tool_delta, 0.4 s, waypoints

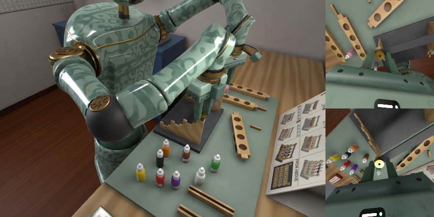R 127 361 433, 1 100 0, 78 -1 63, 32. L 240 362 616, 0 100 1, -89 1 -45, 32. Base. Camera 1347, 1 63 78, 100 -2 0

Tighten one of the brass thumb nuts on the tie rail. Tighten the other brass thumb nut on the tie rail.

R500501501500501388500 L499500500498500387500 B500500500
